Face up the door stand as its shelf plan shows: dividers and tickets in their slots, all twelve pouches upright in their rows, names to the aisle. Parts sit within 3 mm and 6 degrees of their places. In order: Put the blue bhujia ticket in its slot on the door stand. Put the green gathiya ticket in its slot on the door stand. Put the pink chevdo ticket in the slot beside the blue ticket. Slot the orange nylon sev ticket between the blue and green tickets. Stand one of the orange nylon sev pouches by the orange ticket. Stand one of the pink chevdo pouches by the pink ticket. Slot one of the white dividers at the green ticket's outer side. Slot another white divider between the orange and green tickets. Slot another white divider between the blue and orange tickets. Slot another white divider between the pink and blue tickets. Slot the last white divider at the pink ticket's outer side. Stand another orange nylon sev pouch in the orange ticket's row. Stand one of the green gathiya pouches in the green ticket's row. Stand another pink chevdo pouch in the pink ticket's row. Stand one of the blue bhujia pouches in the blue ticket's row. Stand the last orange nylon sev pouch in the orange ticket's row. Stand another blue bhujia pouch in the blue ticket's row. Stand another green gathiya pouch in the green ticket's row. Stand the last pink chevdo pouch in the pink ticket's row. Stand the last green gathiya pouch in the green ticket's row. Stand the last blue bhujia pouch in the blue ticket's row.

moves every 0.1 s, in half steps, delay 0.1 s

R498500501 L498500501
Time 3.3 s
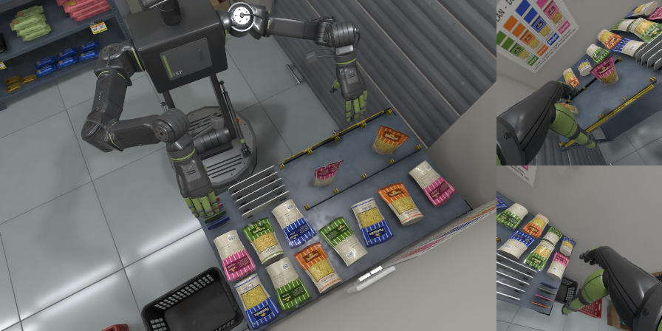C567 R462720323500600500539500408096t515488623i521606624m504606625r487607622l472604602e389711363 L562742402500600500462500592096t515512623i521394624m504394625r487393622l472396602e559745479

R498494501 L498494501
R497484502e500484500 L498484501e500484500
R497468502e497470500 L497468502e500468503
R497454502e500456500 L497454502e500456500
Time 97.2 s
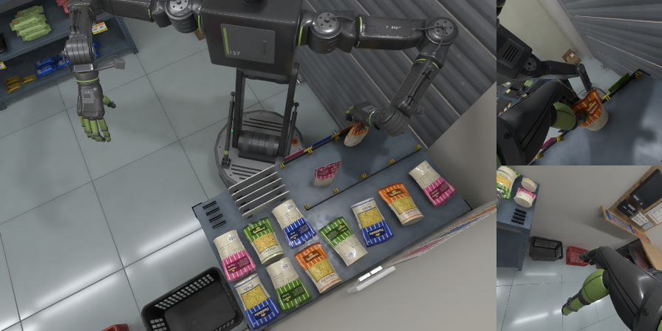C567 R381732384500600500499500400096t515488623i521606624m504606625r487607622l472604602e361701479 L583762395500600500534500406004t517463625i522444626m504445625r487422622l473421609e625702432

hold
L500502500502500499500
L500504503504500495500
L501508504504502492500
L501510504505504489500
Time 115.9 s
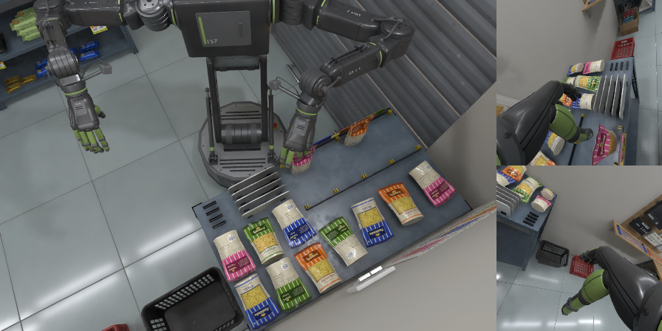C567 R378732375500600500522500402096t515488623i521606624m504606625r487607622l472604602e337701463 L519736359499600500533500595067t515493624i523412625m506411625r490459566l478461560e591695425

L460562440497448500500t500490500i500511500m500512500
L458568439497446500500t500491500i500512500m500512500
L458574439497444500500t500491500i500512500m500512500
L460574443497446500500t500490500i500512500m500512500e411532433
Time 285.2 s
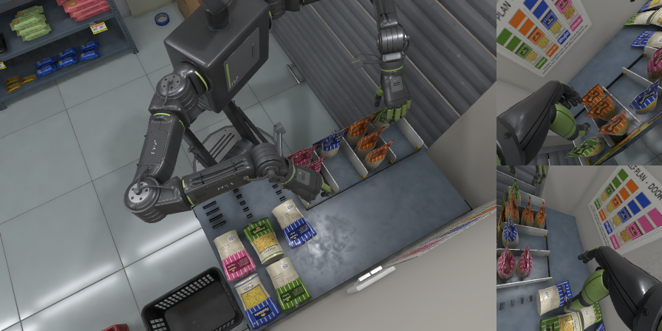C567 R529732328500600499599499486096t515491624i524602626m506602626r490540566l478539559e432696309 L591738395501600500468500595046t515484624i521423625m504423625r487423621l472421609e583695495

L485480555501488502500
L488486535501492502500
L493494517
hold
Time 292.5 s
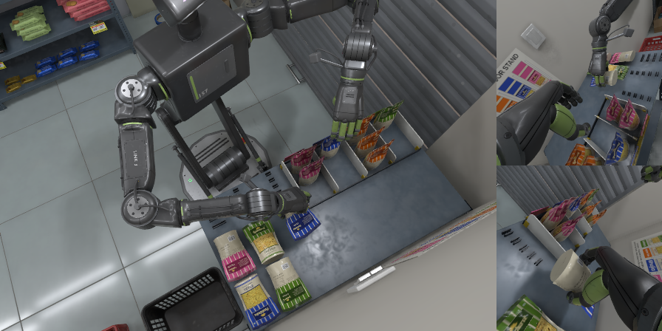C567 R523761323516597480579500561061t515510624i524586625m506585625r490540563l479539557e423711308 L550720369498599488519512597046t515484624i521423625m504423625r487423621l472421609e574692470

R485424537476456476500 L463466492488540504500
R482442537476452473500l500500501 L463468489486542505500
R481454535478452472500r500500501e467502498 L463468489487542506500
R482466534483454468500l500500501e466510500 L463470489489540508500
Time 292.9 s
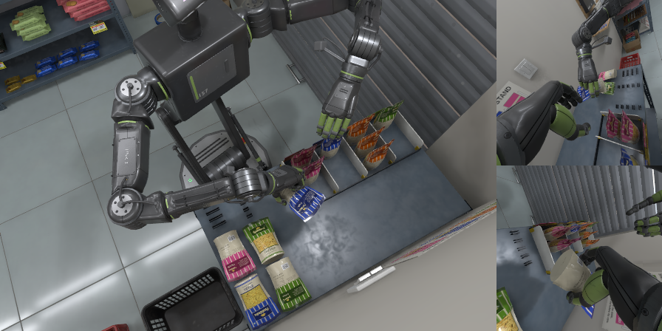C567 R520743331540587472556501583061t515510624i524586625m506585625r490540564l479539558e417707307 L542712367491598480547522585046t515484624i521423625m504423625r487423621l472421609e574693466

R484472533486454466500 L462470490489540508500
R484482533489454466500 L462474490491540509500
R486482532490454465500 L463474489491538509500e501502456
R485488530493454466500 L466480487491536509500
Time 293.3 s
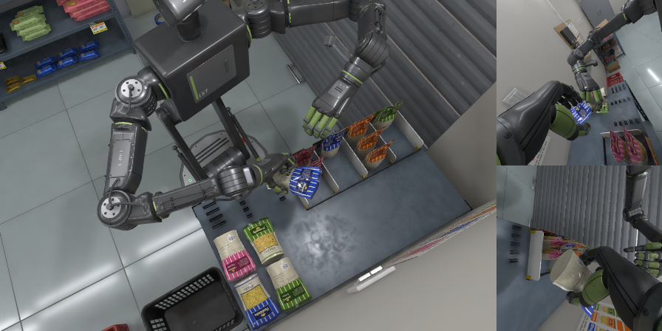C567 R518736338568571482524502597061t515510624i524586625m506585625r490540565l479539558e410711307 L534705364478595477569532565046t515484624i521423625m504423625r487423621l472421609e575695458

R485490530495454465500 L469482490493532507500
R486494529499454464500 L473490492496526508500
R488496528502454464500 L475496493497522507500
R491496528505454465500 L478500493498516504500
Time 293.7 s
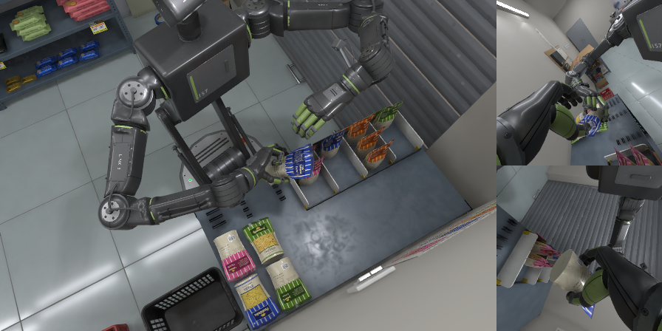C567 R516733346586550507491503600061t515510624i524586625m506585625r490540565l479539559e406722309 L527701362467592478580539546046t515484624i521423625m504423625r487423621l472421609e575696448

R492496527508454465500t500501500e525546514 L484504494497512502500
R494496526510458469500e530544515 L489504498
R494494523509466474500e537550521
R495494518507476483500e533542519
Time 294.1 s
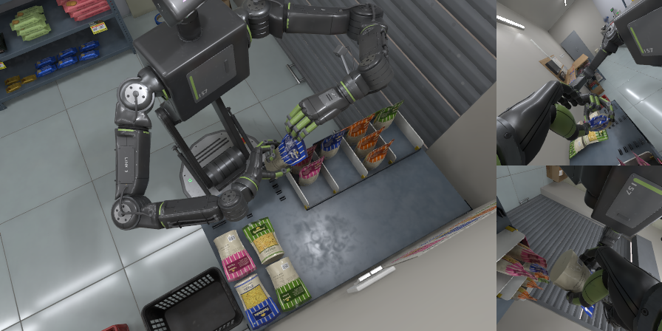C567 R514731352589526538459504591061t515510624i524586625m506585625r490540565l479539559e411733312 L523702360463591480583542537046t515484624i521423625m504423625r487423621l472421609e574698443

R496490512505484489500e524526513
R497494507503492493500
hold
R498500501
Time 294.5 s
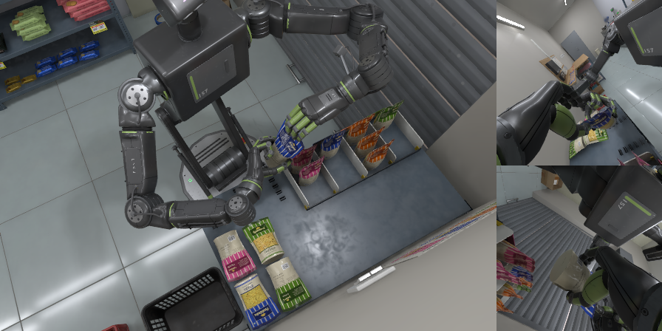C567 R513729355585516551448505585061t515510624i524586625m506585625r490540565l479539559e416739315 L523702360463591480583542537046t515484624i521423625m504423625r487423621l472421609e574698443

hold
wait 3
R498502501
hold
hold
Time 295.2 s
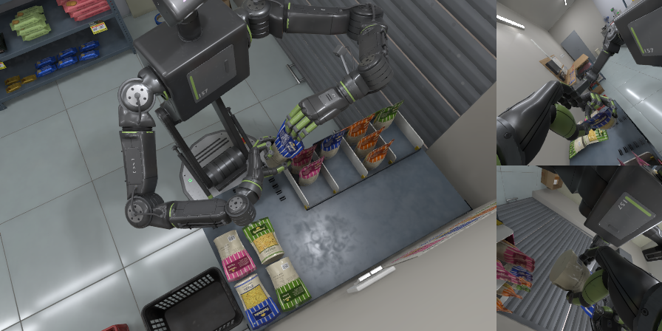C567 R513730355585516551448505585061t515510624i524586625m506585625r490540565l479539559e416739315 L523702360463591480583542537046t515484624i521423625m504423625r487423621l472421609e574698443

hold
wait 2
L505512507495506503500t500508500i500492500m500491500r500491500l501493501
L509524509492510506500
L503532505493510505500m500494500
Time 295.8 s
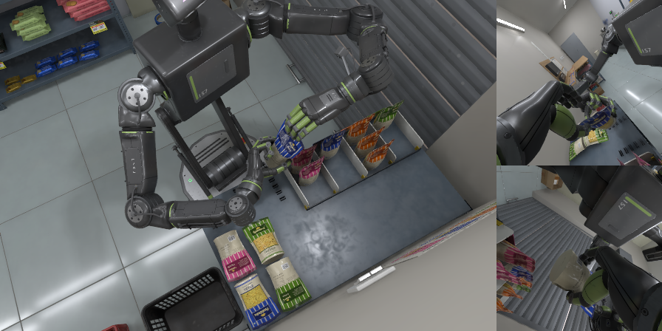C567 R513730355585516551448505585061t515510624i524586625m506585625r490540565l479539559e416739315 L524703361461590479583544534054t515488624i521419625m504418625r487418621l472416610e574699444

L493536500494506502500l500498499
L480546492i500499500
L473554489500500500500e498522494
L475552488e498518494
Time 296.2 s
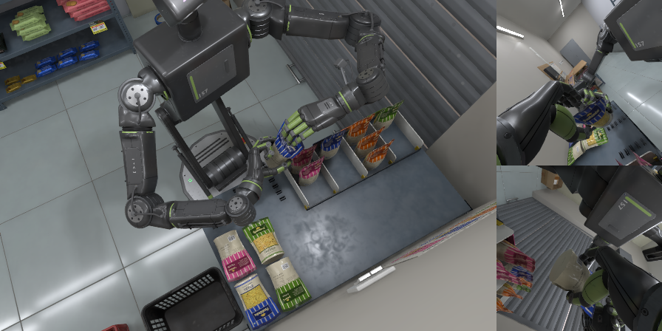C567 R513730355585516551448505585061t515510624i524586625m506585625r490540565l479539559e416739315 L522712360459588477583547530062t515492624i521415625m504415625r487414621l473413609e575705444

L480540492e498514494
L488520496e500506500
L496504501
hold
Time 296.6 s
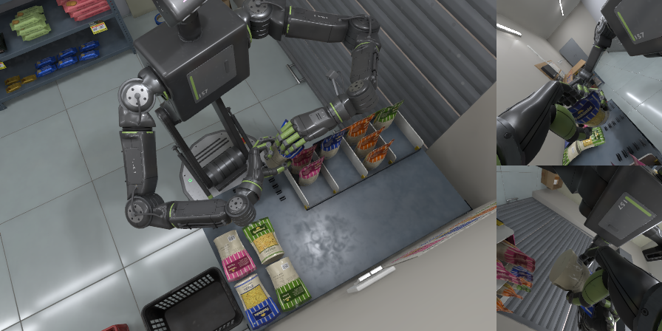C567 R513730355585516551448505585061t515510624i524586625m506585625r490540565l479539559e416739315 L518719358459588478583547530062t515492624i521415625m504415625r487414621l473413609e574708443

hold
L498500501
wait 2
Lt503482500i500511500m500509500
Lt502482502i502506502m499506503
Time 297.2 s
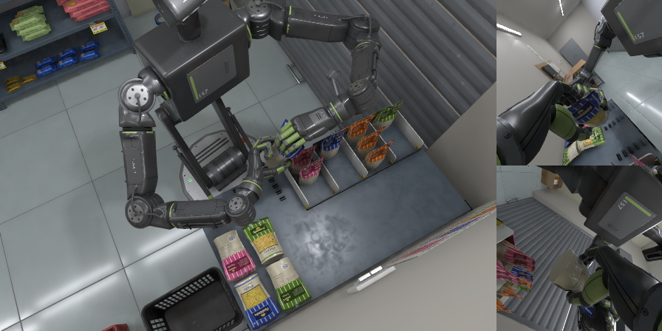C567 R513730355585516551448505585061t515510624i524586625m506585625r490540565l479539559e416740315 L518719358459588478583547530061t515491624i521415625m504415625r487414621l473413609e574708443

Lt501482501i502506501m499507502
Lt502482499i501506501m499507501
Lt502485499i500507501m500509500
Lt501490499i500507501m500509500
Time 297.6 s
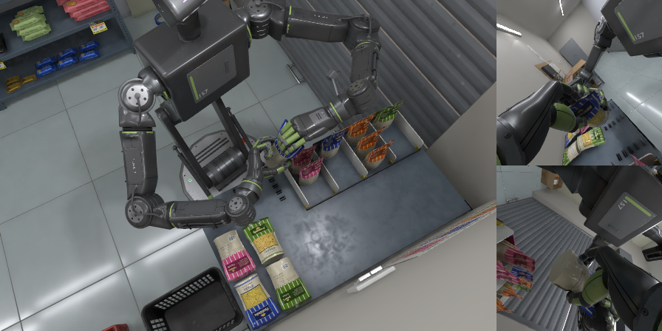C567 R513730355585516551448505585061t515510624i524586625m506585625r490540565l479539559e416740315 L518719358459588478583547530026t518466625i523425627m503426627r487414621l473413609e574708443

Li499509499m501510499
Li499511498m501510498
Li499511498m501510498
Li499509499m500510498
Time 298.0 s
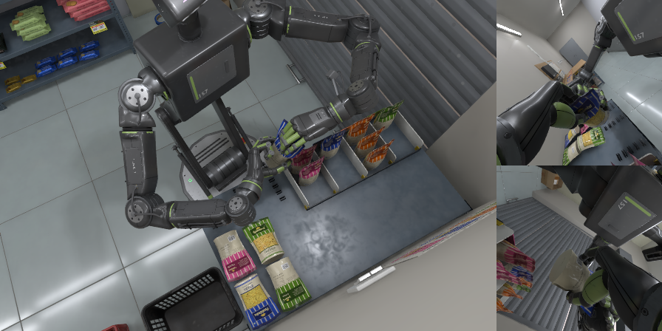C567 R513730355585516551448505585061t515510624i524586625m506585625r490540565l479539559e416740315 L518719358459588478583547530011t518462625i522435627m504437627r487414621l473413609e574708443

Li499509498m500510497
Li499509498
hold
hold
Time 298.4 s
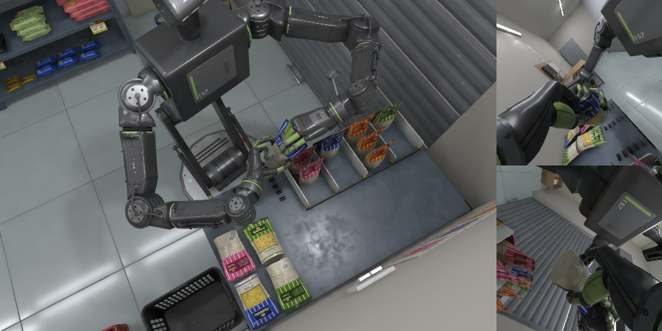C567 R513730355585516551448505585061t515510624i524586625m506585625r490540565l479539559e416740315 L518719358459588478583547530004t518463625i521444626m504445625r487414621l473413609e574708443

hold
Rt500499500i500500501m500501500
Rt500493501i500506501m500507500r500500501l500500501 Li500503499
Rt500485500i500513500m500514500e503506505
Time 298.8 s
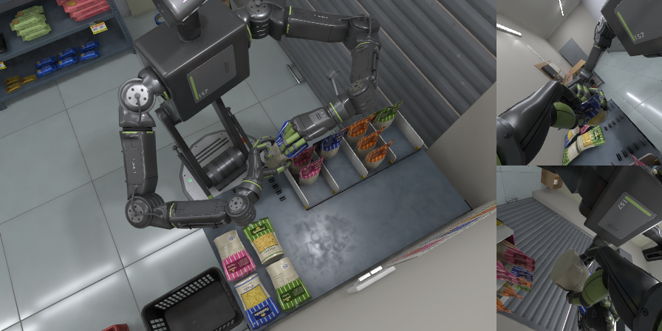C567 R513730355585516551448505585063t515509624i524587626m506586625r490540565l479539559e416740315 L518719358459588478583547530002t518463625i521445625m504446624r487414621l473413609e574708443

Rt500485500i500513499m500515500
Rt500490499i500509499
hold
hold
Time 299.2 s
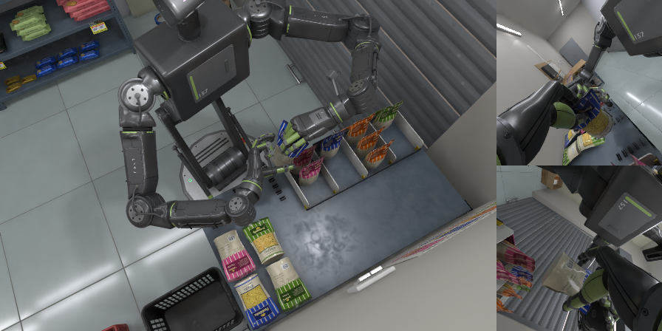C567 R513730355585516551448505585095t515492624i524602625m506601626r490540566l478539559e416740316 L518719358459588478583547530001t518463625i521445625m504447624r487414621l473413609e574708443

hold
R492496499
R476488490e488504501
R463482482
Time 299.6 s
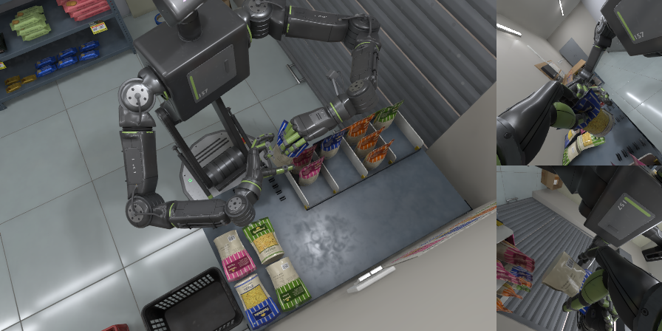C567 R512729354585516551448505585096t515492624i524603625m506602625r490540566l478539559e416740316 L519719358459588478583547530001t518462625i521445625m504447624r487414621l473413609e574708443

R455478478e474502501
R458480478500500503500e476504504 L498490501
R473492482497506507500e480500502 L501476502500498500500t500497499
R489504484495514511500 L511460505500490497500
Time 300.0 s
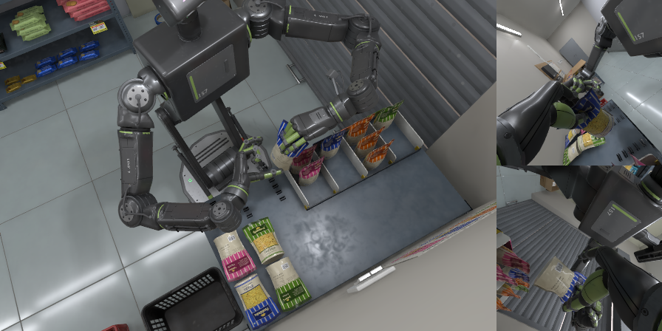C567 R504725349585517550449504586096t515492624i524603625m506602625r490540566l478539559e410741316 L518718358459588478583547530001t518462625i521445625m504447624r487414621l473413609e574707443

R495514479491524516500 L521450510503478493500
R498520472490532524500 L532448512506466491500
R497526468489538530500 L541458513509456489500
R498530462490544534500 L549472514512450489500
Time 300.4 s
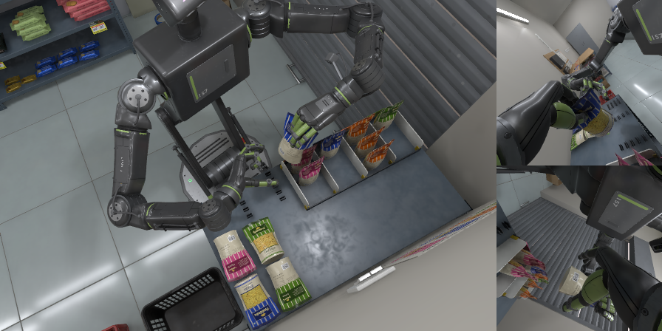C567 R503729343589533531466504594096t515492624i524603625m506602625r490540566l478539559e404738315 L525708359468591474578541547001t518462625i521445625m504448624r487414621l473412609e575701448

R499530460494546536500 L554484514512446489500
R501532460497546538500e479462488 L554494514512446489500
R501532460500544539500e489462488 L554502514514446492500e493466546
R500532458502544538500 L555512513517444493500
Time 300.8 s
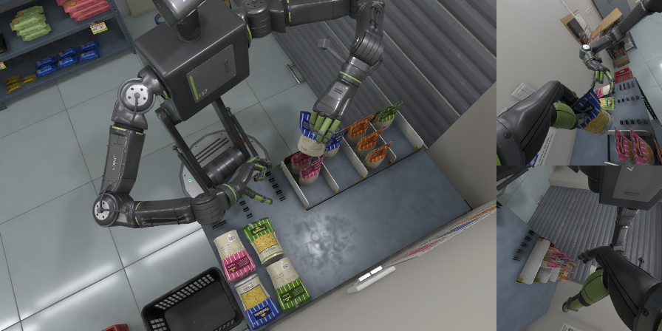C567 R503737333582558499499503600096t515492624i524603625m506602625r490540566l478539559e397731313 L537706362486596474556529578001t518462625i521445625m504448624r487414621l473412609e575693459

R502534457506546537500 L555518513515444494500
R505536458509546538500 L555530513517444496500
R505536458511546536500 L557538512518444497500
R505536455514546534500 L557550512517446500500
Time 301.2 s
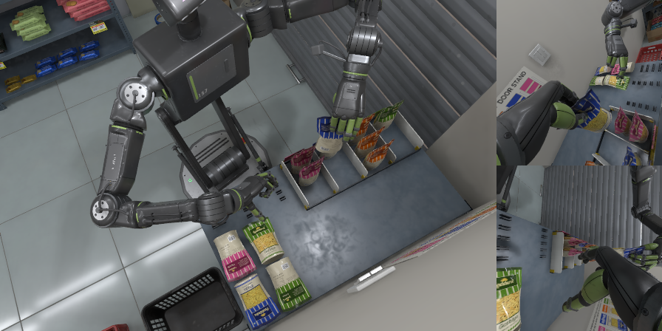C567 R503745322558578479531502595096t515492624i524603625m506602625r490540566l478539559e398726311 L550711365499599484519516597001t518462625i521445625m504448624r487414621l473412609e574688466

R505536455518546533500 L557568512517444503500
R504538453520544532500 L554584511515448504500e501510502
R504540453522544528500 L546600510514456502500e503518498
R503542452526544526500 L533606509509466503500e504526495
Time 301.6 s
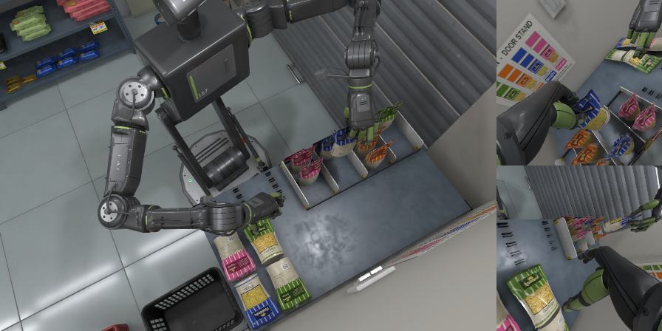C567 R504755312529593477561501579096t515492624i524603625m506602625r490540566l478539559e404724310 L563727367500600496480504598001t517462625i521446625m504448624r487414621l473412609e574689468

R503542452527544525500 L519600506506480501500e504528495
R504544456525542522500 L508586504503490500500e503524498
R503540462523536516500 L499574506
R500538468520528511500 L496564508
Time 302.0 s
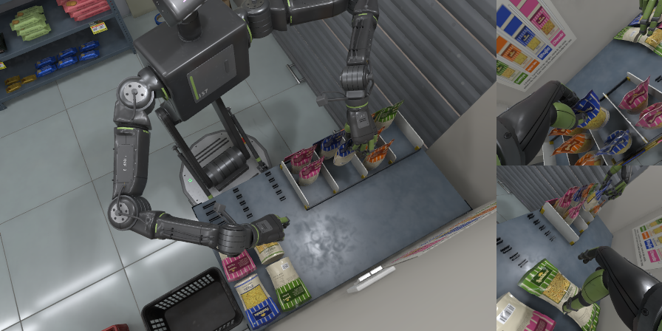C567 R504764302506599491583500556096t515492624i524603625m506602625r490540566l478539559e410725310 L567748368499600500466499594001t517462625i521446625m504448624r487414621l473412609e575695467

R500532478513518508500 L494558509
R499524488506510505500 L494554509
R498510497501504502500 L496542508
R498502501 L496528505
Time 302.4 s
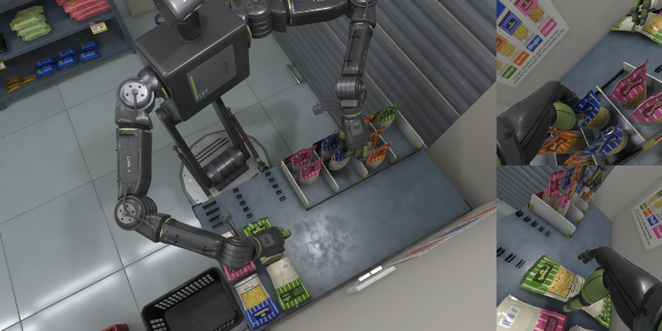C567 R504771298500600500589500545096t515492624i524603625m506602625r490540566l478539559e414727310 L566761370499600500467499594001t517462625i521446625m504448624r487414621l473412609e575700467

hold
hold
hold
hold
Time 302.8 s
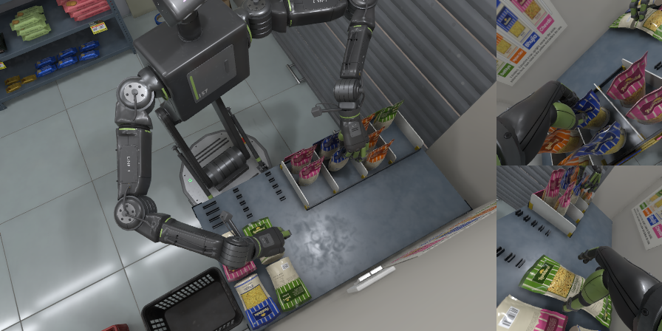C567 R504771298500600499589500545096t515492624i524603625m506602625r490540566l478539559e414727310 L565763370499600500467500594001t517462625i521446625m504448624r487414621l473412609e575702467

hold
R498498501
hold
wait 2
R497512502 L500502503500504500500
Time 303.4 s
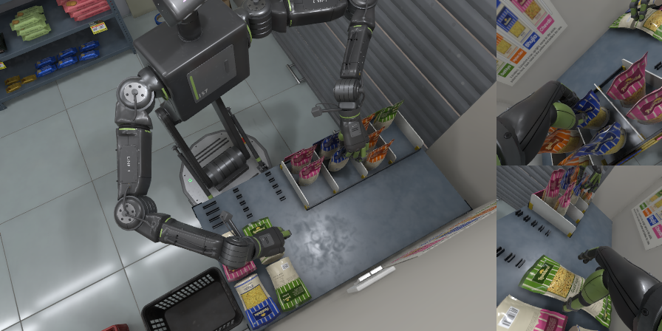C567 R504770298500600499589500545096t515492624i524603625m506602625r490540566l478539559e414727310 L566763370499600500467500594001t517462625i521446625m504448624r487414621l473412609e575702467

R495528503500502500500 L498506504500508500500
R495542503 L499508506500510500500
R495548503e499516506 L498508504498512501500
R495550503e499516506 L498506504498510501500
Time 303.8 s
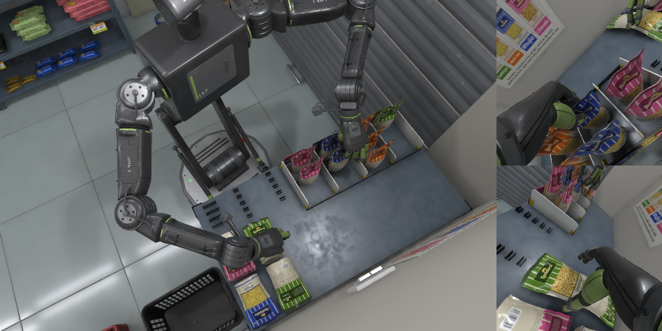C567 R503776298500600499590500544096t515492624i524603625m506602625r490540566l478539559e413730311 L566764370499600500471500596001t517462625i521446625m504448624r487414621l473412609e575702468

R497548502e500518507 L497508507500508500500
R500540503e503516508 L499510506500506500500
R500530503e503512505 L498512501
R500514500 L498508501
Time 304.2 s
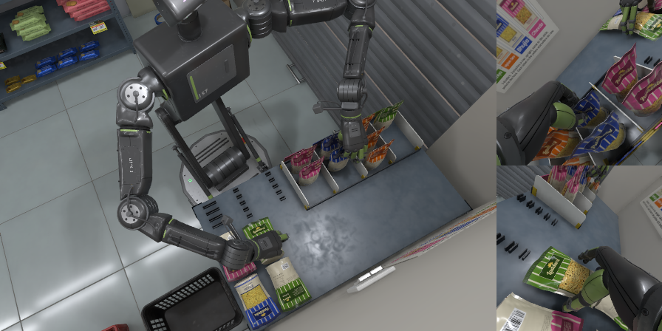C567 R503786299500600499590500544096t515492624i524603625m506602625r490540566l478539559e413733312 L565766371499600500478500597001t517462625i521446625m504448624r487414621l473412609e575703469

R498504501
hold
L498500501
hold
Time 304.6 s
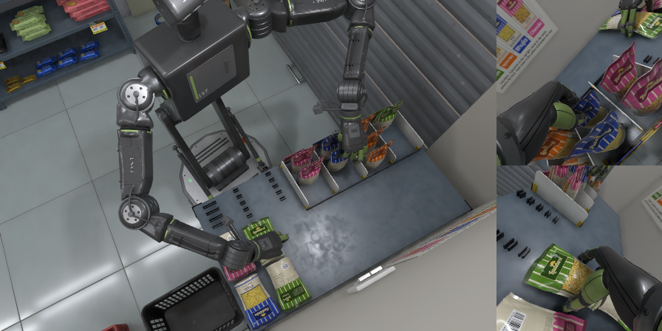C567 R503788298500600499590500544096t515492624i524603625m506602625r490540566l478539559e414734313 L565767371498600500478500598001t518462625i521446625m504448624r487414621l473412609e575703469

hold
hold
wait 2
R498500501
hold
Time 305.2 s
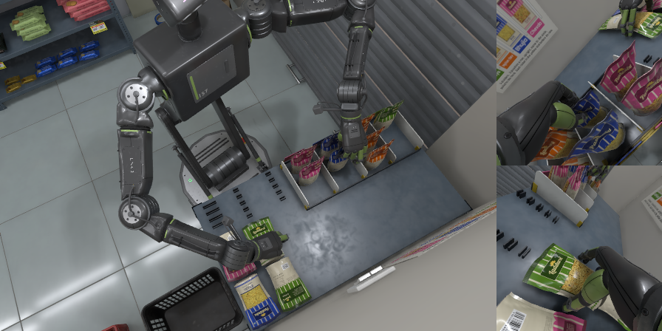C567 R503788298500600499590500544096t515492624i524603625m506602625r490540566l478539559e414734313 L565767371498600500478500597001t518462625i521446625m504448623r487414621l473412609e575703469

hold
hold
hold
hold
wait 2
